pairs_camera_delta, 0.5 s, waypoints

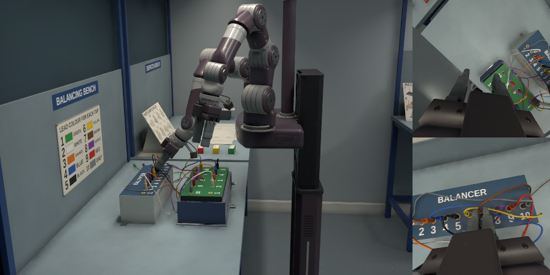R -193 114 1805, -60 76 27, 12 -25 96, 10. L -17 12 1436, -21 97 12, -49 -21 85, 50. Base. Camera 696, -2 -97 -24

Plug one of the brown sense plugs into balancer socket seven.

R: position x=-3 y=+8 z=+3 rotation rx=+0.0 ry=+0.0 rz=-0.1 grip=-10 | L: position x=+0 y=+0 z=+0 | base forward=+1 left=+0 turn_left=+0.0
